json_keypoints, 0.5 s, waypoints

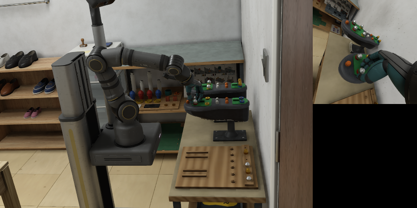R 370 11 191, -1 0 -100, 66 75 -1, 21, tips 13 22 104, 20 56 105, 6 56 105. Base. Camera 515 -1448 790, -20 90 -38, 98 17 -11
{"arm": {"points": [371.4, 10.9, 311.2, 356.3, -4.8, 191.4, 383.5, 26.4, 191.0], "thumb": [12.7, 22.3, 104.1], "index": [20.4, 56.3, 105.2], "middle": [5.6, 56.2, 105.3]}, "base": [0.0, 0.0, 0.000]}

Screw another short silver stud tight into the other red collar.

{"arm": {"points": [371.4, 10.9, 309.9, 373.0, -3.8, 189.9, 370.4, 25.6, 189.9], "thumb": [12.8, 27.7, 104.1], "index": [20.5, 47.8, 105.3], "middle": [5.5, 53.5, 105.4]}, "base": [0.0, 0.1, 0.000]}
